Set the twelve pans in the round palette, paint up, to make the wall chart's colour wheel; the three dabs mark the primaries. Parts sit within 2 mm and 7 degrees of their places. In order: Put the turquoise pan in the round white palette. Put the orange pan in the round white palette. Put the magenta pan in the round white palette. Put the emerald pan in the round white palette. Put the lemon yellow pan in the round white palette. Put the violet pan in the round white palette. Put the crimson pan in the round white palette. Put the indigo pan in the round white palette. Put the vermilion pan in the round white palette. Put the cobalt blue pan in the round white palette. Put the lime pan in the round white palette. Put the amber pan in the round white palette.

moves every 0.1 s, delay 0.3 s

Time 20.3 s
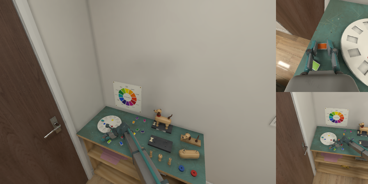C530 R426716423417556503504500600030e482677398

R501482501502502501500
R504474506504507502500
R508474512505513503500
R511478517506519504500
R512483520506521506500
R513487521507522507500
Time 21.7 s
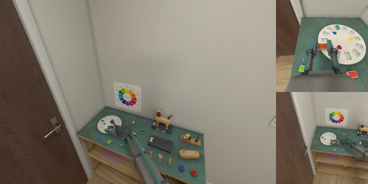C530 R435703437424537553553489584030e487675384

R514499524502524504500
R513500525500525503500
R513501525498524502500
R512501526497524502500
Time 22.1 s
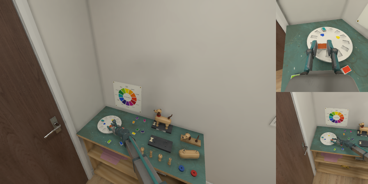C530 R440702445437529572573490567030e484678381

R513501526496524502500
R513501527494524501500
R513503526492523500500
R512505526488521499500
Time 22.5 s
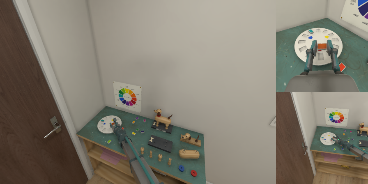C530 R444702453458528586589493546030e477678383

R512507525485518499500
R510509523482514500500
R509513520482509500500
R506515515485505500500
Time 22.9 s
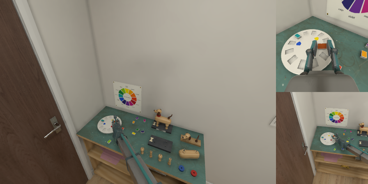C530 R448703462480536591597497522030e469675390

R504516510489502500500
R502513505
R501508502497501500500
hold
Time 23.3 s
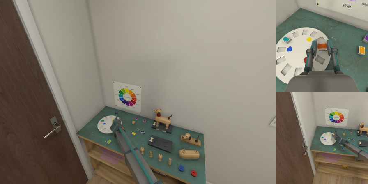C530 R451707468490553584599500512030e467671399

hold
hold
R499503500
R499506500500499500500
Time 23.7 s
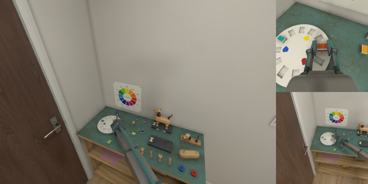C530 R451709469490556582599500511030e467672400

R499508500
R499509500
R500507500
R500506500
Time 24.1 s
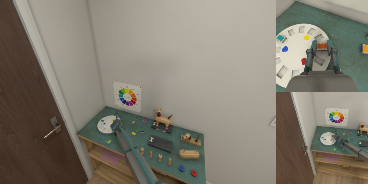C530 R451711469490556582599500512030e467673400

hold
hold
hold
R500500500500500500512
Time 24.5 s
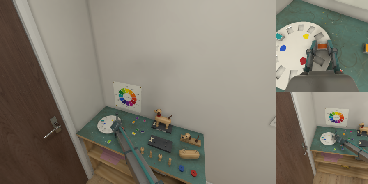C530 R451713469490556582599500512030e467675400

hold
hold
hold
hold
hold
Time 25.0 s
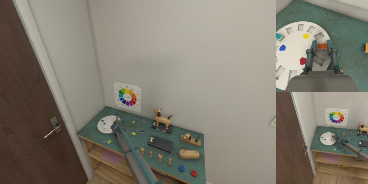C530 R451713469490556582599500512037e467675400

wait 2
R501491500501500500500
R506482500502501501500
R520475502502502501500
R537473504502503501494
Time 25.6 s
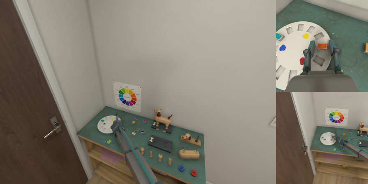C530 R451713469490556582599500512042e467675400

R553477506502504501500
R563482507501504500500
R569488508501505500500
R571492509501505500500
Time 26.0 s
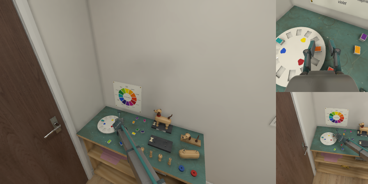C530 R460705470492554584600501509036e475669400

R571496509500506500500
R572498509500506500500
R572502509500506500500
R571505509499506499500
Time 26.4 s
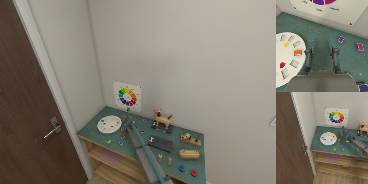C530 R483701472496553585600501504036e493666401

R566509508499506499500
R558512508499505499500
R543516506499504499500
R528517504498502500500
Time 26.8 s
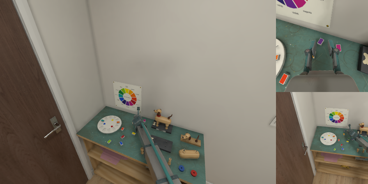C530 R505703475502554584600501498036e510667403

R514514502
R507508501499501500500
hold
hold
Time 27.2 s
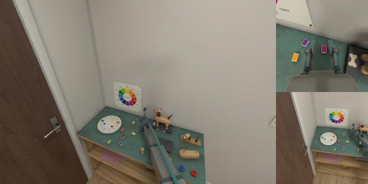C530 R517708477504555583600500494036e518670405

hold
hold
R499507500
R499515500500499500500
